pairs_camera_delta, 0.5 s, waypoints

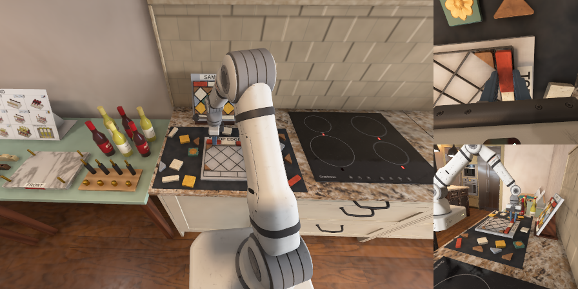R -11 -21 887, 0 66 75, 3 -75 66, 23. Base. Camera 1603, 0 -66 -75

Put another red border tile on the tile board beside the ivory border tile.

position x=+0 y=+6 z=+7 grip=+15
